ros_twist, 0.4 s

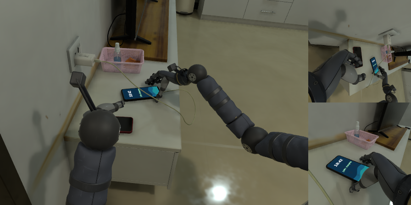R 750 -228 384, 29 46 -84, 93 -34 14, 96, tips 15 -9 124, 21 103 125, 4 103 125, -12 103 122, -28 102 104. L 578 82 562, 35 -89 -27, -65 -44 62, 32, tips 15 -23 124, 21 -70 125, 4 -71 125, -12 -71 122, -27 -73 110. Camera 156 360 983, 55 -56 -62, -66 -74 9

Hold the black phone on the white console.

right_twist: {linear: {x: 0.012, y: 0.009, z: -0.003}, angular: {x: -0.22, y: 0.15, z: -0.06}}
right_gripper: {position: 0.096}
right_thumb: {thumb_x: 0.000, thumb_y: 0.000, thumb_z: 0.000}
right_index: {index_x: 0.000, index_y: 0.000, index_z: 0.000}
right_middle: {middle_x: 0.000, middle_y: 0.000, middle_z: 0.000}
right_ring: {ring_x: 0.000, ring_y: 0.000, ring_z: 0.000}
right_little: {little_x: 0.000, little_y: 0.000, little_z: 0.000}
left_twist: {linear: {x: 0.000, y: 0.000, z: 0.000}, angular: {x: 0.00, y: 0.00, z: 0.00}}
left_gripper: {position: 0.033}
left_thumb: {thumb_x: 0.000, thumb_y: 0.000, thumb_z: 0.000}
left_index: {index_x: 0.000, index_y: 0.000, index_z: 0.000}
left_middle: {middle_x: 0.000, middle_y: 0.000, middle_z: 0.000}
left_ring: {ring_x: 0.000, ring_y: 0.000, ring_z: 0.000}
left_little: {little_x: 0.000, little_y: 0.000, little_z: 0.000}
